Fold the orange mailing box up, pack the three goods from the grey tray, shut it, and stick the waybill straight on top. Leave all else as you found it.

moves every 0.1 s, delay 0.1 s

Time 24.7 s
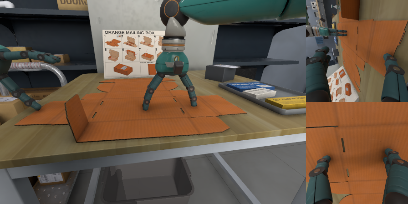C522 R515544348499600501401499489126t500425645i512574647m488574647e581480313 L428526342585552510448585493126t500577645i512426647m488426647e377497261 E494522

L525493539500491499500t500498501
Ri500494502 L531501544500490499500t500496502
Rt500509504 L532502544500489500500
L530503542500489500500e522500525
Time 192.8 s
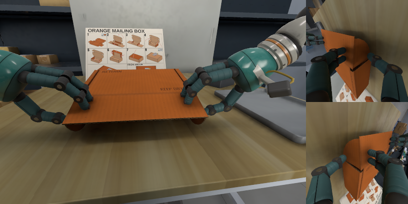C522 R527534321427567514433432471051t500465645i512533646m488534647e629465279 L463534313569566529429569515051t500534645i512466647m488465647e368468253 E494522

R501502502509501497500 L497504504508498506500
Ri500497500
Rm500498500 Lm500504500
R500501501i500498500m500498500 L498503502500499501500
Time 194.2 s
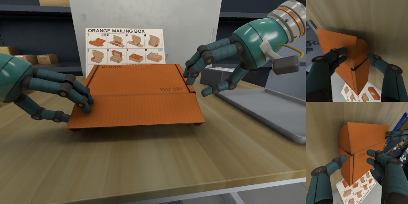C522 R527521324430568524429440464049t500465645i512532647m488531647e630459275 L463534314564567539424561521050t500534645i512468647m488466646e368468253 E494522

R469478527492503482500i500501500
R462487532490505477500m500501500 Lm500505499
R458491534489506475500
R458494534489506475500e418488555 Le500500501
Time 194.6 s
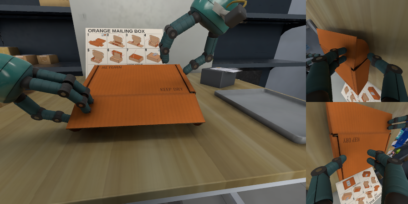C522 R512512338455588516412460476050t500465645i512532647m488532647e607457300 L463534314564567539424561521050t500534645i512468647m488466647e368468253 E494522

R458495533490505476500
R461496530491505477500 Li500505499
R467498525493504480500 Lm500506500
R471499523494504483500
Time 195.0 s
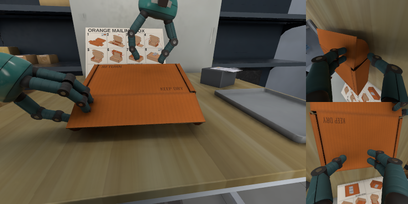C522 R497510350487599505402488486050t500465645i512533647m488533647e571451314 L463534314564567539424561521050t500534645i512467646m488466646e368468253 E494522

R478505519495503487500
R487513514497502493500
R495517511 L498503502m500507499
R498515509 L498503504
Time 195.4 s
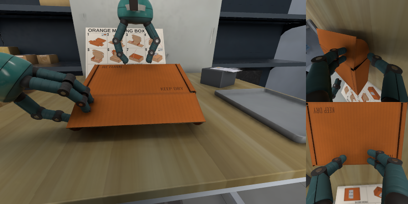C522 R491514356500600499401500489050t500465645i512533647m488533647e553454315 L463534314564566539424561521050t500534645i512468646m488466647e368468253 E494522

R499513508501500500500 L497503505
R499513508 L497504505i500505500m500507499
R499514508m500501500 L498505505i500505500
R500515507 L498505504
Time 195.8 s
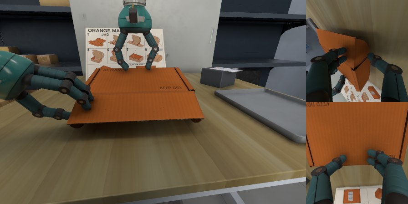C522 R490519360500600500401500489050t500465645i512533647m488532646e550457315 L463533316564566539424561521050t500534645i512467646m488467647e368468253 E494522

R500516506 L498505504
R500515506 L497505504
R499511505m500501501 L497505503i500506500
L498505502
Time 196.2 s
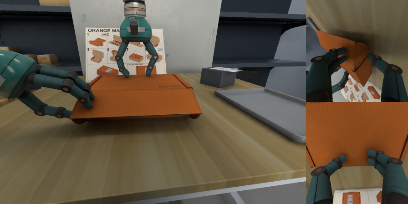C522 R490524362500600500401500490050t500465645i512533646m488533646e549460315 L462533317564566539424561521050t500534645i512466646m488467646e368468254 E494522

R500504501
Rt500501500m500501500
Ri500501500
hold
Rt500501501i500502501 Li500507499m500505499
hold
Rt500501501m500501501
L498505503498499504500m500505500
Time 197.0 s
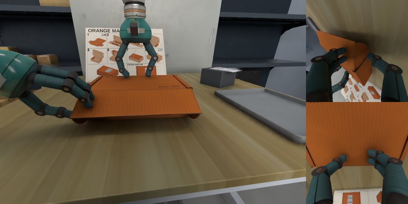C522 R490524362500600500401500489050t500466646i512533647m488533646e548460316 L462533317564566539424561521050t500534645i512467646m488468646e368468254 E494522

R500506501t500501500 L498506505497499507500
R500507501 L498505505496497511500m500505500
Rm500500499 L498506503496495514500m500505500
L498508502495492517500i500506500
